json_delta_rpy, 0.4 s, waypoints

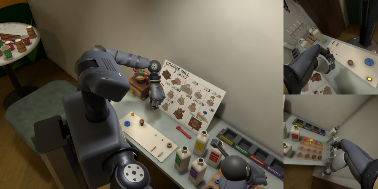R 440 -329 1140, 0 0 -100, 100 0 0, 96, tips 15 -12 123, 21 106 124, 4 106 125, -13 107 122, -28 104 102. L 394 278 955, -14 1 -99, 14 99 -1, 9, tips 15 -33 124, 24 -57 125, 6 -58 125, -10 -42 57, -22 -41 52. Base. Camera -23 -544 1939, 28 66 -70, 91 -41 -1

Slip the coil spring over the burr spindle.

{"right": {"position": {"x": 0.2, "y": 0.0, "z": 0.0}}, "left": {"position": {"x": 31.6, "y": 141.5, "z": 50.4}, "rotation": {"roll": 0.2, "pitch": 0.0, "yaw": 27.8}, "grip": 0.00, "thumb": {"thumb_x": 1.0, "thumb_y": -7.6, "thumb_z": -2.4}, "index": {"index_x": -1.2, "index_y": 4.8, "index_z": -1.5}, "middle": {"middle_x": -0.1, "middle_y": 1.8, "middle_z": -0.8}, "ring": {"ring_x": -0.1, "ring_y": -0.1, "ring_z": -0.4}, "little": {"little_x": 0.4, "little_y": 0.0, "little_z": 0.0}}}
